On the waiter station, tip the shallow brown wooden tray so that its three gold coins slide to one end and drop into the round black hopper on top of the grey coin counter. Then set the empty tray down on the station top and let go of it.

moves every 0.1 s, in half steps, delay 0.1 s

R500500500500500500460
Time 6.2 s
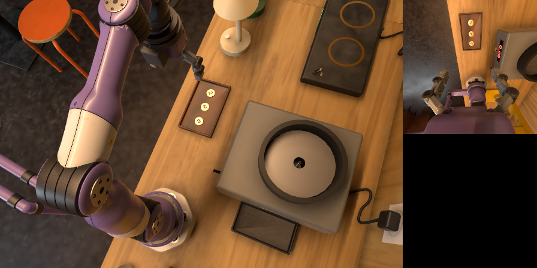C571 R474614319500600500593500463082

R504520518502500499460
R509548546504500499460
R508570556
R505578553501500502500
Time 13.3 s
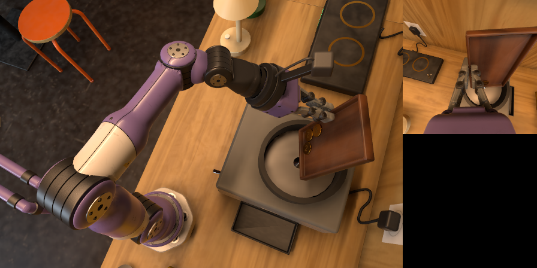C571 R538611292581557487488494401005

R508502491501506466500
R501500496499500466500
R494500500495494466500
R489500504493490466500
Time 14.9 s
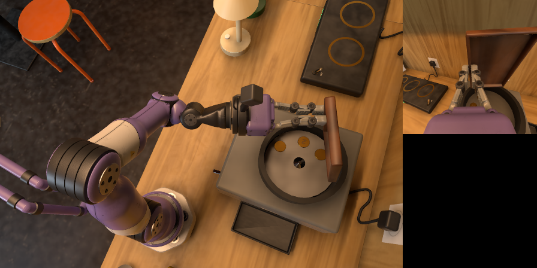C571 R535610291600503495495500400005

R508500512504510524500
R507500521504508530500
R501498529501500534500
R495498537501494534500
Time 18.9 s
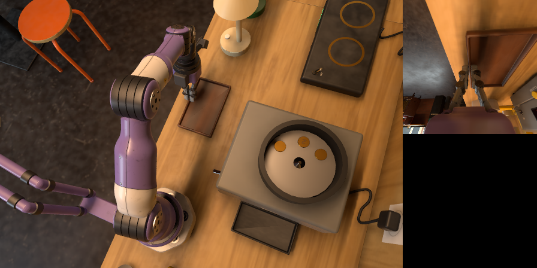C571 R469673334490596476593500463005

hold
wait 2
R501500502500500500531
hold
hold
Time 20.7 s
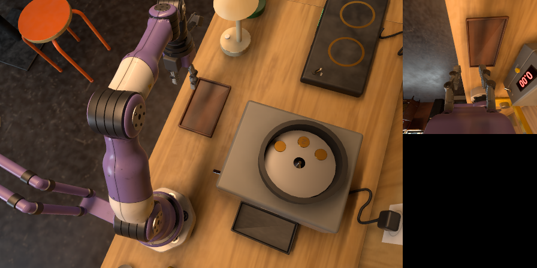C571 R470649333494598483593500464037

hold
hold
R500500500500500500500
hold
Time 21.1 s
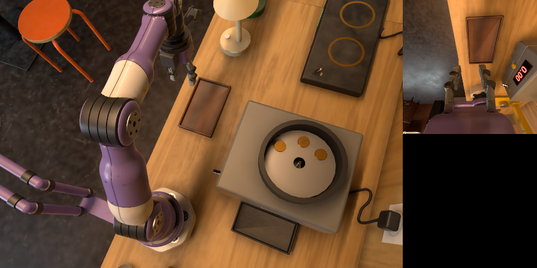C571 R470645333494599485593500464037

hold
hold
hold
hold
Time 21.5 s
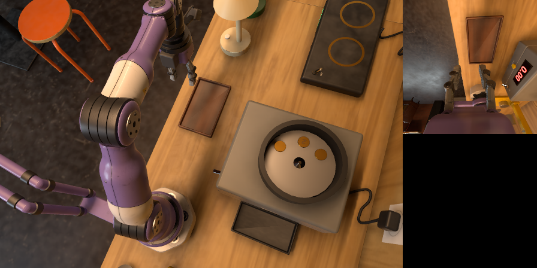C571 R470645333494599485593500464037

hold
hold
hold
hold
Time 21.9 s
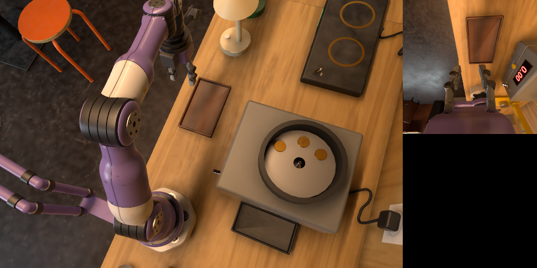C571 R470645333494599485593500464037

hold
hold
hold
hold
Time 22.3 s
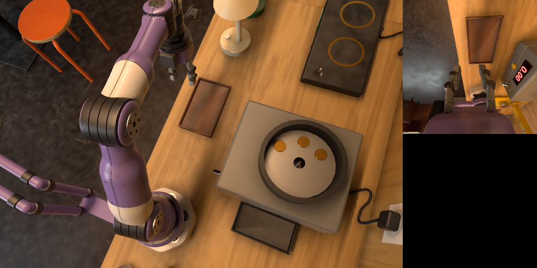C571 R470645333494599485593500464037

done
